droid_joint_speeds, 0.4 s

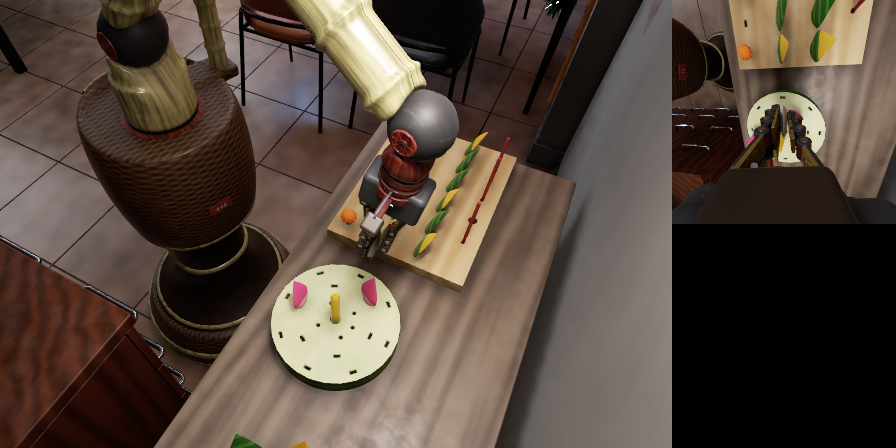R joints -8 25 20 79 -2 65 -102, 635 76 988, -16 -5 -99, 92 35 -16, 11. Torso joints 198. Base. Camera 935 -266 1640, -46 39 -80, 66 75 -1

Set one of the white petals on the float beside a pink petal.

[0.22, 0.42, -0.08, -0.40, -0.02, 0.04, -0.21, 0.92, 0.000, 0.000, 0.000, 0.000]
